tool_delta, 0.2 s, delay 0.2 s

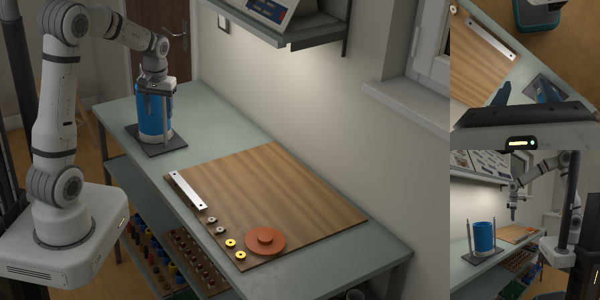R -203 871 1556, 0 100 2, -96 0 27, 60. Base. Camera 1099, 0 54 84, 100 0 0

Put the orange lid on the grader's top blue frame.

R555416528501501523500 B500500500
